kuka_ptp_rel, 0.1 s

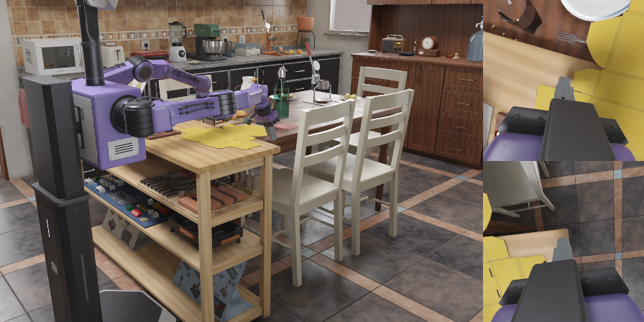R joints 93 15 80 44 -72 -81 54, 742 -166 43, 38 -6 -92, 1 -100 7, 0. L joints 113 -9 -13 47 13 -57 23, 734 274 45, 33 26 -91, 7 -96 -25, 0. Torso joints 672. Base. Camera -639 -1480 571, 64 70 -32, 74 -68 -1

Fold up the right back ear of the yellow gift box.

R: PTP_REL {A1 -0.02, A2 -0.06, A3 0.01, A4 -0.10, A5 0.01, A6 -0.01, A7 -0.04}
L: PTP_REL {A1 -1.10, A2 0.02, A3 -0.17, A4 -0.37, A5 -0.23, A6 0.82, A7 -0.02}
